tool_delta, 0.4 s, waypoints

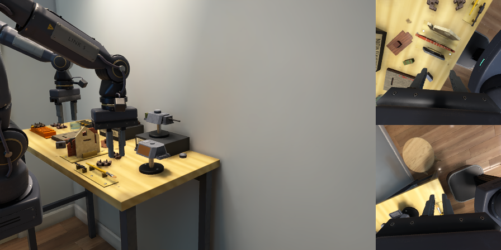R -191 252 713, 0 100 0, -88 -1 -48, 18. L -477 243 1081, 0 100 -1, -39 -1 -92, 56. Base. Camera 389, 0 24 97, 100 -1 0

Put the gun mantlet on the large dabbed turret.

R486514514500500463500 L450480534501500551500 B500500500
